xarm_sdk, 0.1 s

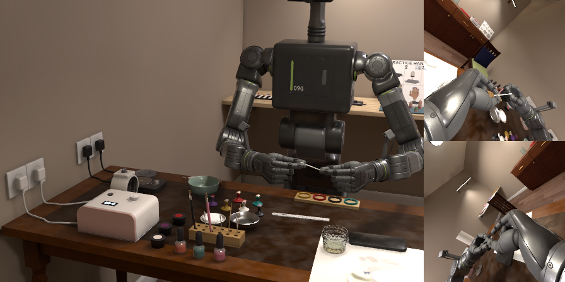R 539 62 209, -19 98 3, 98 19 0, 5, tips 15 33 124, 16 61 125, 6 43 73, -10 41 65, -22 40 58. L 524 127 193, 6 -100 -5, -100 -6 0, 0, tips 15 -39 124, 16 -56 125, 6 -44 70, -10 -41 62, -22 -40 56. Base. Camera 1889 292 662, -90 -33 -28, -35 94 0
right.set_servo_cartesian([538.8, 61.7, 208.7, -0.5, -88.0, -78.4])
right.set_gripper_position(41)
right.move_thumb(14.6, 32.8, 124.2)
right.move_index(15.6, 61.4, 125.3)
right.move_middle(6.0, 43.4, 73.1)
right.move_ring(-9.9, 40.8, 64.8)
right.move_little(-21.8, 40.1, 58.5)
left.set_servo_cartesian([524.2, 126.7, 192.6, -177.7, -86.9, -89.1])
left.set_gripper_position(0)
left.move_thumb(14.7, -39.2, 124.0)
left.move_index(16.1, -56.2, 124.8)
left.move_middle(6.4, -43.6, 69.6)
left.move_ring(-9.9, -40.8, 61.8)
left.move_little(-21.6, -40.1, 55.7)
base.move(0.0, 0.0, 0.0)

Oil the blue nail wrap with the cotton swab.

right.set_servo_cartesian([539.8, 56.9, 208.5, -0.1, -88.0, -78.7])
right.set_gripper_position(39)
right.move_thumb(14.7, 32.7, 124.2)
right.move_index(15.3, 60.8, 125.3)
right.move_middle(5.7, 43.5, 73.3)
right.move_ring(-9.9, 39.7, 65.8)
right.move_little(-20.8, 39.1, 59.4)
left.set_servo_cartesian([525.2, 141.3, 192.9, -177.1, -85.3, -89.7])
left.move_thumb(14.8, -41.7, 123.2)
left.move_index(16.0, -53.8, 124.0)
left.move_middle(6.3, -43.4, 70.0)
left.move_ring(-9.9, -40.9, 61.6)
left.move_little(-21.3, -40.1, 55.6)
